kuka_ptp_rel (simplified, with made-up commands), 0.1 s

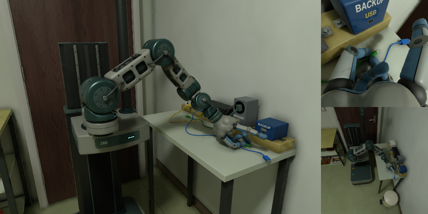R joints 8 -101 53 94 32 -2 163, 375 525 5, 50 52 -69, 31 -85 -42, 2, tips 0 -26 159, 118 0 143, 0 -5 144, 23 0 101. Torso joints 552. Base. Camera 943 -166 421, -85 44 -28, 46 89 -1

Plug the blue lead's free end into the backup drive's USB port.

GRIP(0.0)
SET_thumb({thumb_x 0.0, thumb_y 1.7, thumb_z -2.0})
SET_middle({middle_x 0.0, middle_y -1.5, middle_z -1.1})
